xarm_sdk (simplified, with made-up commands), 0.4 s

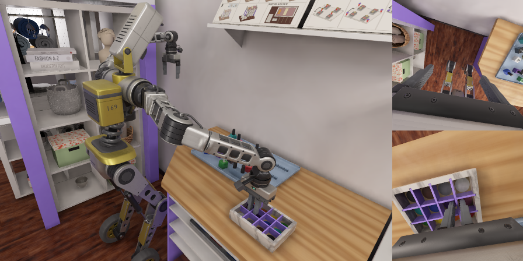R 133 -701 39, 1 0 -100, 5 100 0, 13. L 391 101 334, 0 0 -100, 0 -100 0, 110. Base. Camera -452 -981 628, 64 64 -43, 72 -69 5
right.set_servo_cartesian([133.3, -700.8, 39.4, 179.8, 0.3, 177.1])
right.set_gripper_position(101)
left.set_servo_cartesian([390.7, 100.7, 334.5, 180.0, 0.0, 0.0])
left.set_gripper_position(850)
base.move(0.0, 0.0, 0.0)

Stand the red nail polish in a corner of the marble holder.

right.set_servo_cartesian([146.0, -691.8, 67.1, 179.8, 0.3, 174.1])
base.move(-0.2, 0.0, 0.0)
